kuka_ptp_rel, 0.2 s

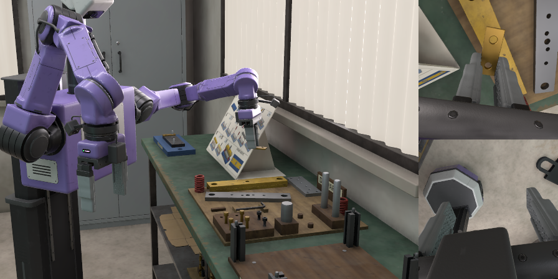R joints 165 -14 -33 111 44 -78 -18, 416 -384 1022, 0 0 -100, 0 -100 0, 94. L joints 150 94 44 118 48 121 -12, 419 424 937, 13 0 -99, 6 -100 0, 20. Torso joints 657. Base. Camera 1057 -1215 1404, -43 87 -25, 90 44 0

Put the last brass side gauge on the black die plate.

R: PTP_REL {A1 -0.05, A2 0.00, A3 0.02, A4 0.16, A5 -0.02, A6 0.26, A7 -0.16}
L: PTP_REL {A1 -7.19, A2 9.85, A3 12.84, A4 2.43, A5 -11.24, A6 12.05, A7 -13.93}
L: GRIP(0.0)
SET_torso({t1 1.3})
